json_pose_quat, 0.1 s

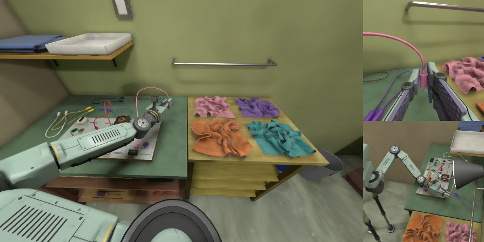R 800 -41 129, 85 -51 -14, -52 -86 0, 13. Base. Camera 237 -15 513, 72 -13 -69, -18 -98 0
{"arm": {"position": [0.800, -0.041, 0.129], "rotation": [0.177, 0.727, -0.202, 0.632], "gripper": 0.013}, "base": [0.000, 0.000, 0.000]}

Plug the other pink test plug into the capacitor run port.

{"arm": {"position": [0.791, -0.018, 0.132], "rotation": [0.259, 0.696, -0.295, 0.601], "gripper": 0.011}}
